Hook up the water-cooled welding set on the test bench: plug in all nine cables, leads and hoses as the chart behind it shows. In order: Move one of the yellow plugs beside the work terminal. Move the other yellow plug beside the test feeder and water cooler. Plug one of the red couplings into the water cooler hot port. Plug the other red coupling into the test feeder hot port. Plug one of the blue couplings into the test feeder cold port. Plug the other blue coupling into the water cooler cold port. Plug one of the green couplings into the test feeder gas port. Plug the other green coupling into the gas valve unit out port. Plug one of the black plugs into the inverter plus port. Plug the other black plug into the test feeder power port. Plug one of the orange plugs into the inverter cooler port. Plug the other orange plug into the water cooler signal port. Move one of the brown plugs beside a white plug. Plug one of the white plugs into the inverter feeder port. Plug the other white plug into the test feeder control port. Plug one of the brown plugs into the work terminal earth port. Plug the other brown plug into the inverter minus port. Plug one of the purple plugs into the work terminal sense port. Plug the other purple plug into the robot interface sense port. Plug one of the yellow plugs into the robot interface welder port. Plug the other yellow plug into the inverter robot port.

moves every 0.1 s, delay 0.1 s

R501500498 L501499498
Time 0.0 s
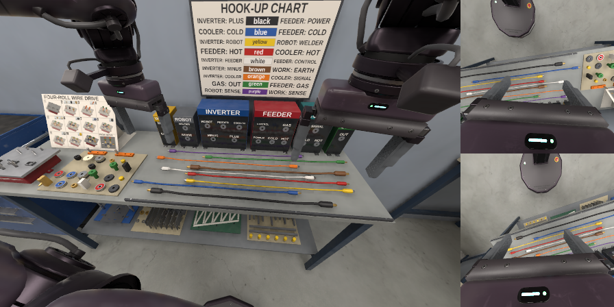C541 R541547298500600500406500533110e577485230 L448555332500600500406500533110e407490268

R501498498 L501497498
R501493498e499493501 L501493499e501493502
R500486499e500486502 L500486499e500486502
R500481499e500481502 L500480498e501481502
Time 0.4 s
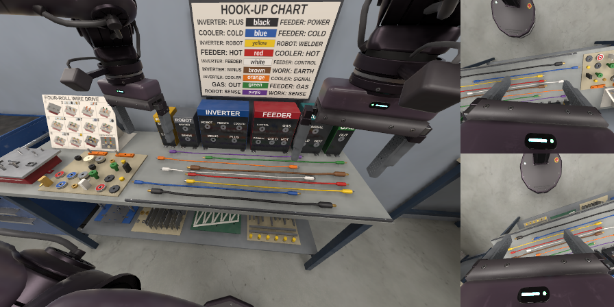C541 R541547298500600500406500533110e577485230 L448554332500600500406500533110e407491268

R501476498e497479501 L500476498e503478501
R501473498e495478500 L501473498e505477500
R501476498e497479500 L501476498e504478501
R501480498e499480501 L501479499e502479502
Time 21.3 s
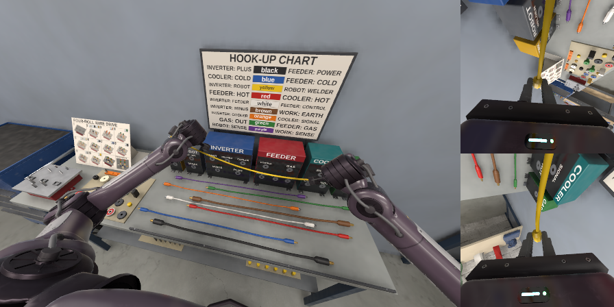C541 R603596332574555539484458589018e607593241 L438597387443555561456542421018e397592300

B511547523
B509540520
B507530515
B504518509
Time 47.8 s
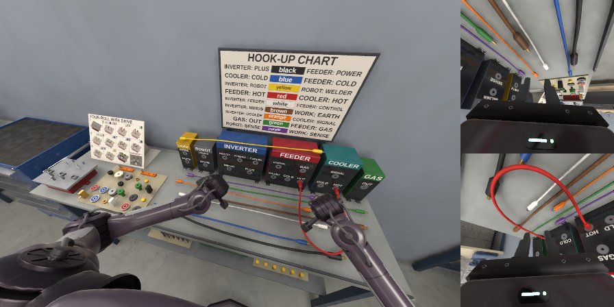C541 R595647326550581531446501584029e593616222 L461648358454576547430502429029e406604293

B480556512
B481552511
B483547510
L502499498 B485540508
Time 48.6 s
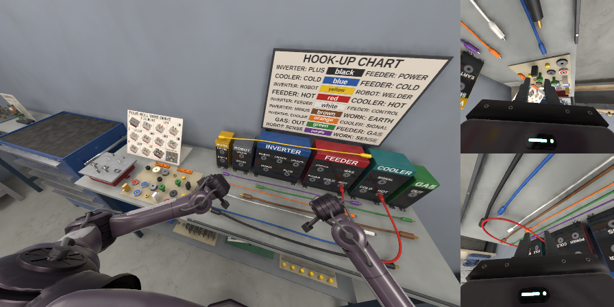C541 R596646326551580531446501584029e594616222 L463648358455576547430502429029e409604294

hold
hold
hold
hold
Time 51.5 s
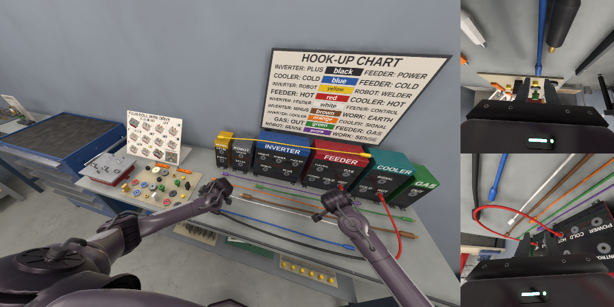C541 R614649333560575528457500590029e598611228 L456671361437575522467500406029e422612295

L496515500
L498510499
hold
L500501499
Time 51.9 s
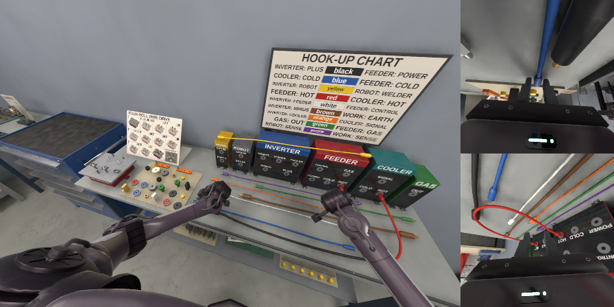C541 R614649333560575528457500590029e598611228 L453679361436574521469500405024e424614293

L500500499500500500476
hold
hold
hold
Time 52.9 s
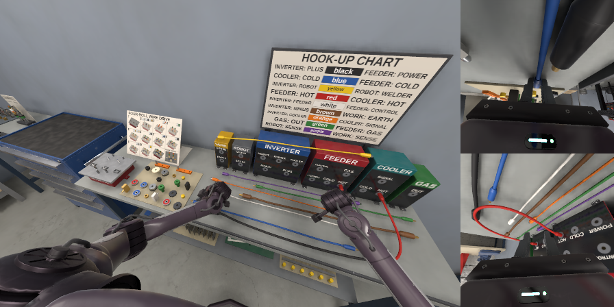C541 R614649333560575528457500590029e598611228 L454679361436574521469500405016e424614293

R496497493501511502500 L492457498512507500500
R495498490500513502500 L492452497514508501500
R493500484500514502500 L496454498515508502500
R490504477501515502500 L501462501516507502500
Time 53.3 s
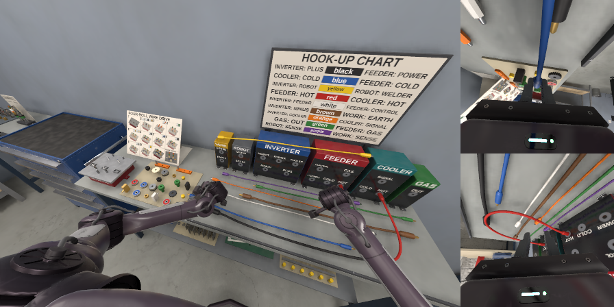C541 R613649330561577519472498596029e597611230 L451662361440569540459516410016e409603297

R487508468502516501500 L505471504517506502500
R484513462502517500500 L507476506517505503500
R484520464501517500500 L503477507516503503500
R485527472501516499500 L495477507515502502500
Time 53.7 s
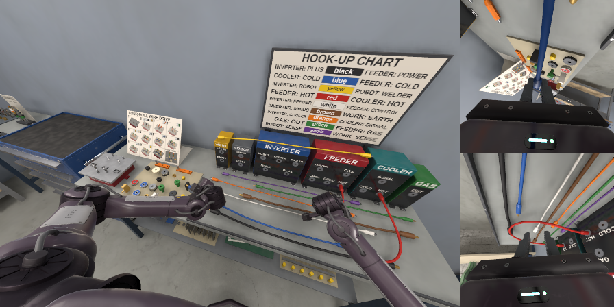C541 R606653315563578504500495600029e599610226 L453647363443551564449539423016e403585308

R488530485500514497500 L488480505513501501500
R491528496499511497500 L484483504510500501500
R495517501499506499500 L489490502505499501500
R498505500500502500500 L496496500502499500500
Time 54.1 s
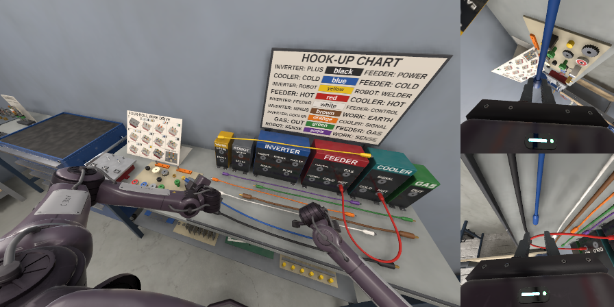C541 R601665310565575492518495598029e596611230 L448639365443538572447550432016e401577310

hold
hold
hold
hold
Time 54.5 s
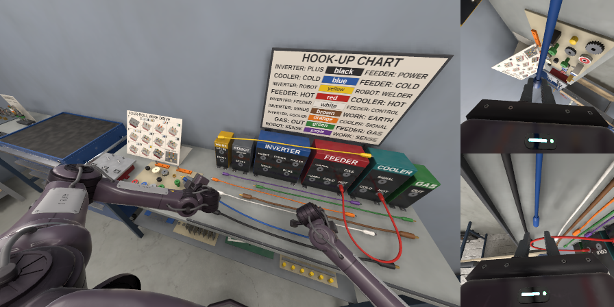C541 R601666310565575491520495598029e596612231 L447638366442537573448551432016e401576310

hold
R509511498497505500495
R518522497495510499500
R516523498496507500500
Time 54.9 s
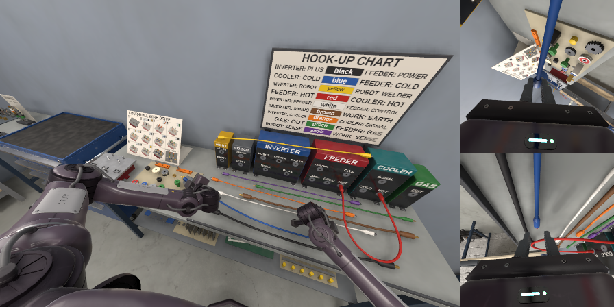C541 R604670310565575485525498597029e595612232 L448638366442537573448551432016e401576310

R509520498
R503515497500500500500
R500510498
R500505498
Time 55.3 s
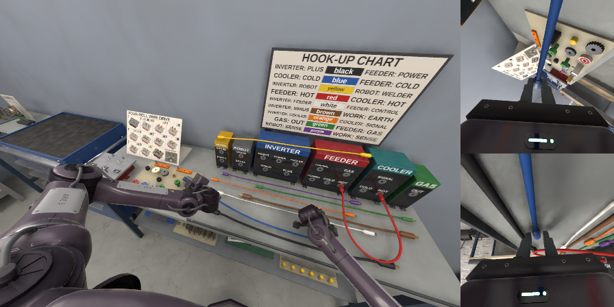C541 R607678309564574480529500596024e591614234 L448638366442537573448551432016e401576310

R500501499
hold
R500499499500500500476
hold
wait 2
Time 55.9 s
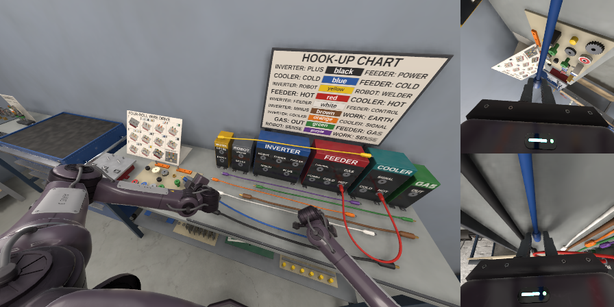C541 R607679309564574480529500596024e590614235 L448638366442537573448551432016e401576310

hold
hold
hold
hold
R500485499501496500500 L507493497498504501500
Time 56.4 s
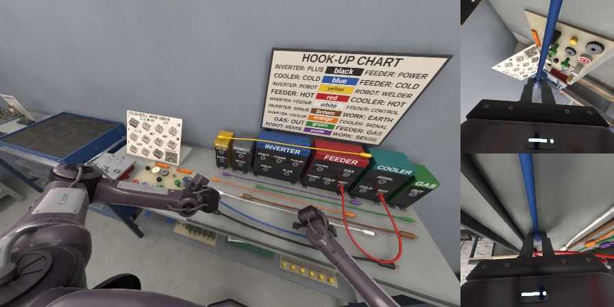C541 R607679309564574480529500596016e590614235 L448638366442537573448551432016e401576310

R498470499502491501500 L514487495496507501500
R497459499503488501500 L519483493494509502500
R497453498503486501500 L522482492493511502500
R497450499502485501500 L523480492493512502500
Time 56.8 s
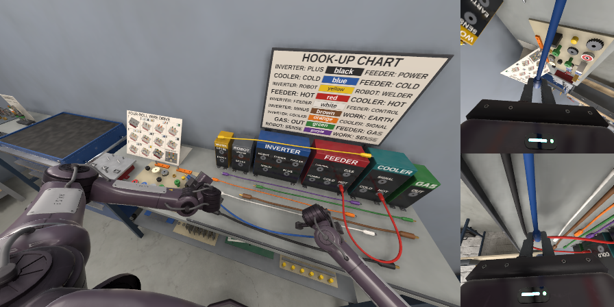C541 R606662309565576495511496599016e599610227 L455632363451542576437544436016e399575309

R495450500502485501500 L523480492492512502500
R495450501502485500500e507495485 L523482494492512503500
R496451503502485500500e503499488 L525483496493512503500
R497455512501485500500 L532482499492512503500
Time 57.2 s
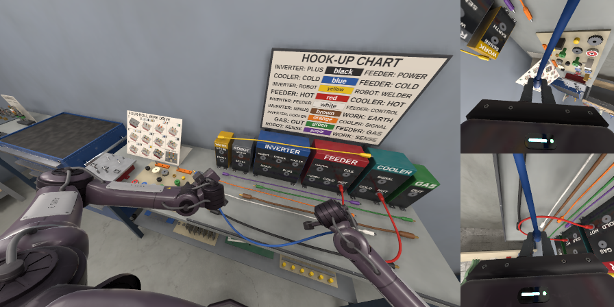C541 R604643310564576511490494599016e602608221 L465625361462549579425534443016e398576308

R499460521500484500500 L539482503491512504500
R500465528500483499500 L545484508491512504500
R501468531499484499500 L548486511491512505500
R501469532498484498500 L548486512491513505500
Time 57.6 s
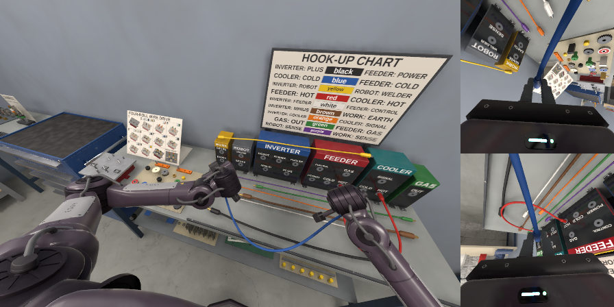C541 R604625321560576527465494594016e600610223 L483617364474558577414522454016e407586309

R500470531499484498500 L546486511492512504500
R499472526500486499500 L539487508493511504500
R499478520500489499500 L530490505494509503500
R499487511500494499500 L516494502497505501500
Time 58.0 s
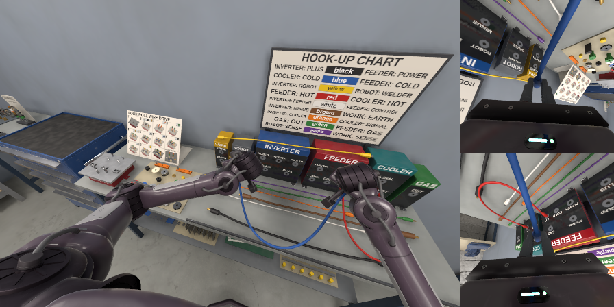C541 R604613333554575538445497584016e593613232 L502612368483566573406511468016e424596311

L505497500
hold
hold
hold
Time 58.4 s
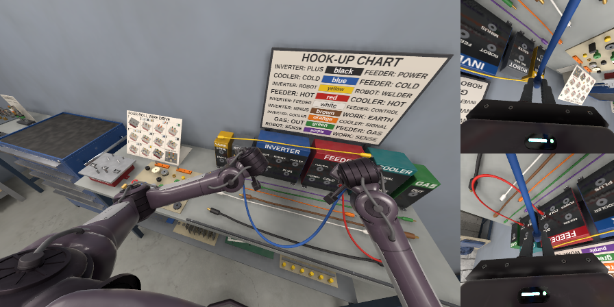C541 R604611335553575540442497582016e592613235 L505611369484567573405510470016e429598311

hold
R499499499
hold
hold
hold
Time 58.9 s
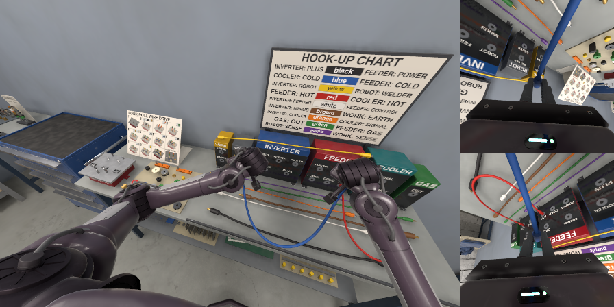C541 R604611335553575540442497582016e592613235 L505611369484567573405510470016e429598311

hold
B501498500
B504490498
B509477494
R504501499500500501500 B514465491
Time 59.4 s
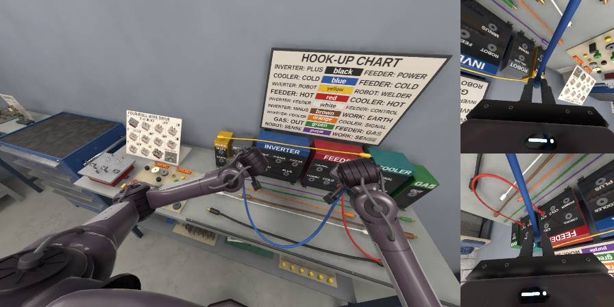C541 R605611336554575540442498582016e596613235 L506611369485567573405511470016e434598311

L508499498 B518456489
B520449488
B521446487
B522446487
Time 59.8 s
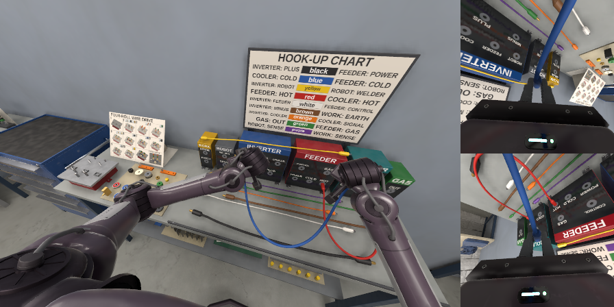C541 R605612336553575540443497582016e592613235 L506611369484567572405510470016e430598311

B521448487
B518453489
B515462491
R497498498 B511473493
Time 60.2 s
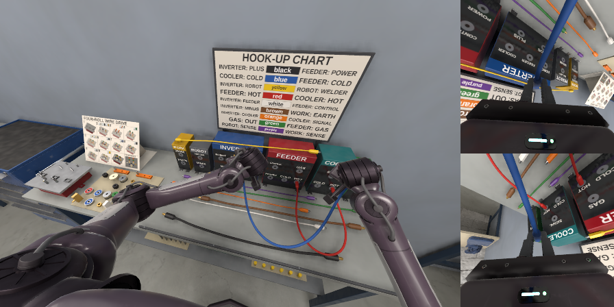C541 R604612335553575540442497582016e590613235 L504611369484567572405510470016e428598311

B506484496
hold
hold
hold
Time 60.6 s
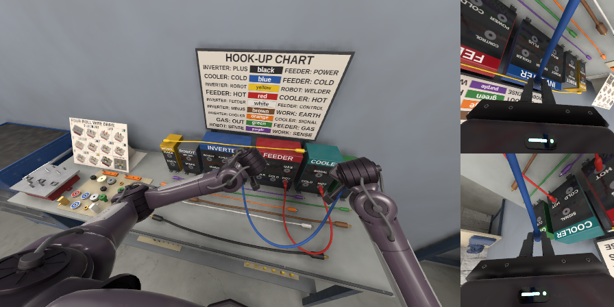C541 R603612335552575540442497582016e589613235 L503611369484567573405510470016e426598311

hold
hold
hold
hold
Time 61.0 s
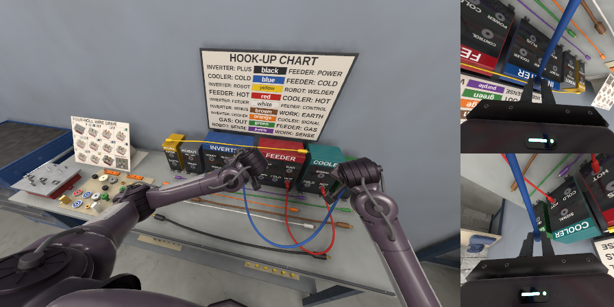C541 R604611335553575540442497582016e592613235 L505611369484567573405510470016e429598311

hold
hold
hold
hold
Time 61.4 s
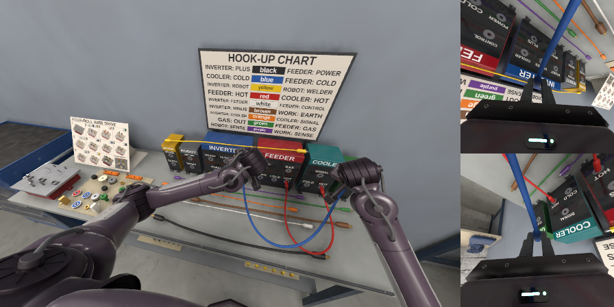C541 R604611335553575540442497582016e591613235 L505611369484567573405510470016e429598311

hold
hold
hold
hold
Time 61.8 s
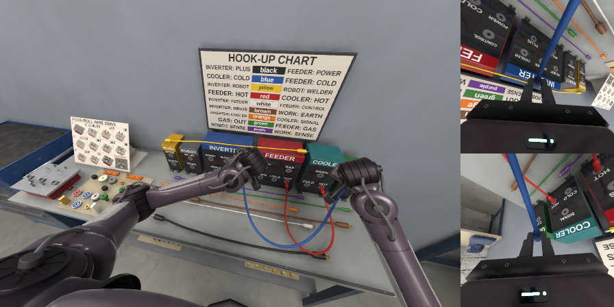C541 R604611335553575540442497582016e591613235 L505611369484567573405510470016e429598311

hold
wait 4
R498507503500497500500 L511507498499503500500
R496515508500493501500 L523515497499506501500
R495521512500489501500 L532521496498508502500
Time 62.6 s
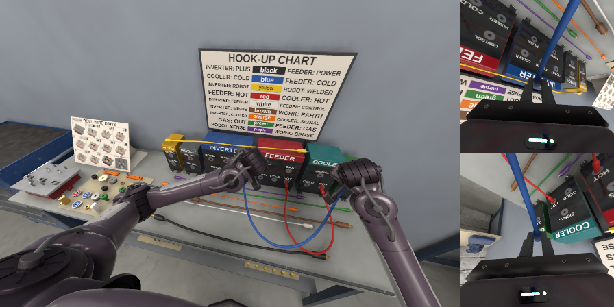C541 R604613336552575541441497581016e591614235 L507612369485568572405510472016e430599311

R495524514500487501500 L538524496498509501500
R494526515501487501500 L540527495498510501500
R493526514501487500500 L539527494497511502500
R492525514500487500500 L539526494497511501500
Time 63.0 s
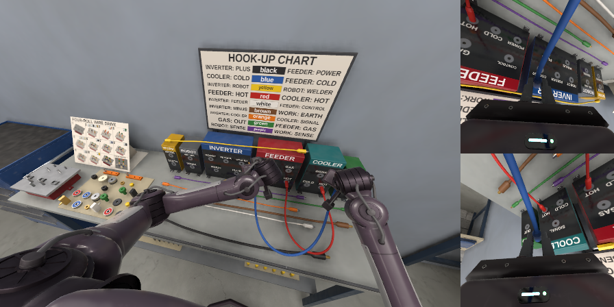C541 R602624343542576549427496568016e583619233 L523623367493569572401506484016e440603309

R492525514500487501500 L539526495498510501500
R492526514501487501500 L538527495498510501500
R493528514500487501500 L537529496497511501500
R494532514500487500500 L531533500498510501500
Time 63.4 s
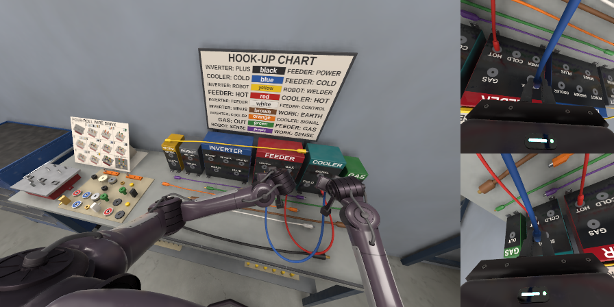C541 R599636350531576557415496552016e575623232 L540636365502572569400503500016e452607305

R494537514501487499500 L523537503499509501500
R495541512501488498500 L515541506499509501500
R495542511501488497500 L510542508499508500500
R496536509501490497500 L507537507499507500500
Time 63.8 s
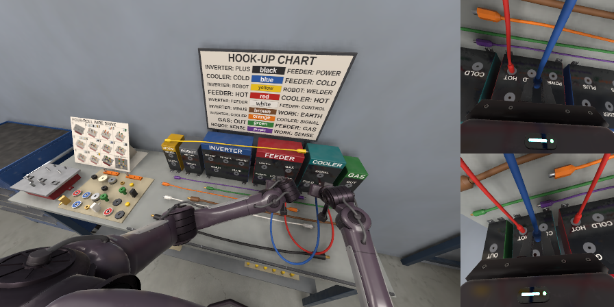C541 R597653356520575563406496534016e572623233 L552653367510574567401500515016e461609300

R497527507501493498500 L505528505500505500500
R498514503500496499500 L502514503500503500500
R499503500 L499503500
hold
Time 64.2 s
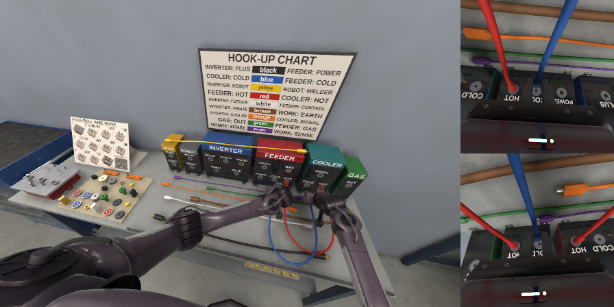C541 R596666360515574565403499523016e573622234 L555665369515574565403500523016e464610298

hold
hold
hold
hold
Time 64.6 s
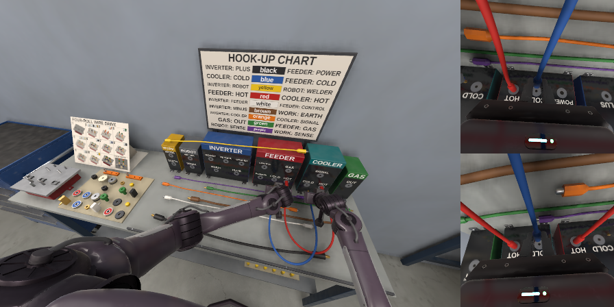C541 R596665360515574565403499523016e574622235 L555666369515574565403500523016e464610298

hold
hold
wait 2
L498499500
R499498503 L498498504
